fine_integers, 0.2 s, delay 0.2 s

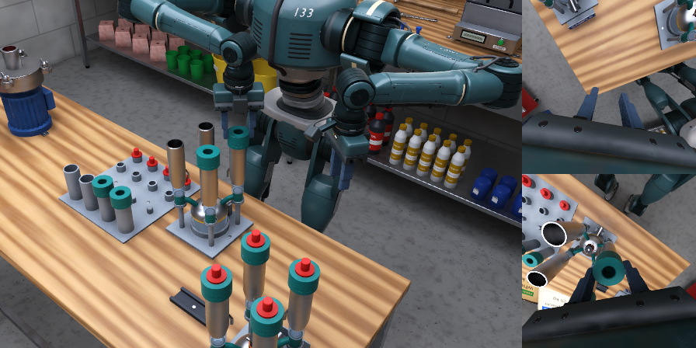R 349 46 300, -1 0 -100, -69 72 1, 50. L 357 322 306, 0 0 -100, -62 -79 0, 38. Base. Camera 1140 658 949, -65 -45 -61, -59 81 4
34858,4572,30029,11666,-29116,-86,5028,35663,32238,30645,-29681,10254,-3,3794,0,0,0

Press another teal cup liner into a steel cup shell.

34922,4508,28178,11656,-29132,-39,3684,35665,32240,30631,-29682,10255,-1,3794,-3,0,0
